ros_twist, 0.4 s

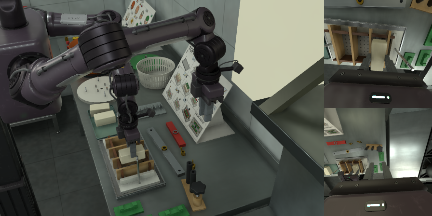R 526 -341 392, 0 1 -100, -1 -100 -1, 24. L 344 -121 126, 0 0 -100, -1 -100 0, 40. Base. Camera 124 -1076 1008, 28 77 -58, 94 -35 -2

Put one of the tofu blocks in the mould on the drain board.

right_twist: {linear: {x: 0.000, y: 0.000, z: 0.000}, angular: {x: 0.00, y: 0.00, z: 0.00}}
right_gripper: {position: 0.024}
left_twist: {linear: {x: 0.001, y: -0.002, z: -0.018}, angular: {x: 0.00, y: 0.00, z: 0.00}}
left_gripper: {position: 0.039}
cmd_vel: {linear: {x: 0.000, y: 0.000}, angular: {z: 0.000}}
